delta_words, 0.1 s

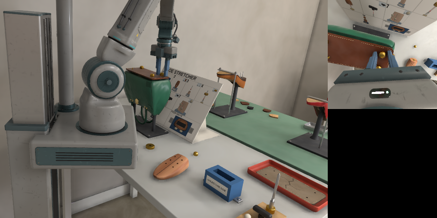R 16 268 1288, 1 100 1, 85 0 -53, 30. Base. Camera 555, 3 32 95, 100 -9 0

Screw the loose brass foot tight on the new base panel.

R right 0 ccw 3 B500500500
